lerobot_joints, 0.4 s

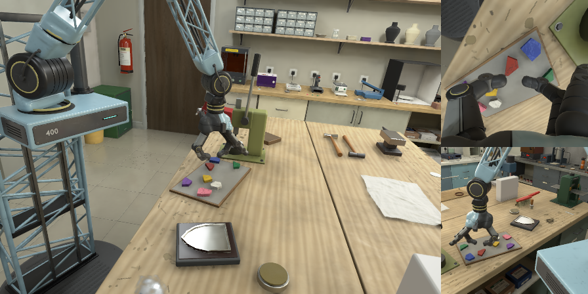R joints -21 33 20 122 -24 26 -3, 493 339 55, 2 3 -100, 46 89 3, 28, tips 0 -27 158, 30 121 160, 0 24 160, -30 121 160. Torso joints 565. Camera 1003 -482 509, -47 79 -39, 84 53 7
{"j1.pos": -20.8, "j2.pos": 33.4, "j3.pos": 20.1, "j4.pos": 122.2, "j5.pos": -23.8, "j6.pos": 26.2, "j7.pos": -3.4, "grip.pos": 18, "thumb_x.pos": 0.0, "thumb_y.pos": -26.8, "thumb_z.pos": 157.6, "index_x.pos": 30.3, "index_y.pos": 121.3, "index_z.pos": 160.0, "middle_x.pos": 0.0, "middle_y.pos": 24.2, "middle_z.pos": 159.7, "ring_x.pos": -30.3, "ring_y.pos": 121.3, "ring_z.pos": 160.0, "t1.pos": 565.1}

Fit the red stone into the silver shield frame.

{"j1.pos": -21.6, "j2.pos": 33.9, "j3.pos": 20.2, "j4.pos": 124.2, "j5.pos": -25.2, "j6.pos": 22.9, "j7.pos": -4.0, "grip.pos": 18, "thumb_x.pos": 0.0, "thumb_y.pos": -26.3, "thumb_z.pos": 156.9, "index_x.pos": 30.3, "index_y.pos": 125.1, "index_z.pos": 156.3, "middle_x.pos": 0.0, "middle_y.pos": 24.3, "middle_z.pos": 160.0, "ring_x.pos": -30.3, "ring_y.pos": 125.1, "ring_z.pos": 156.3, "t1.pos": 565.2}
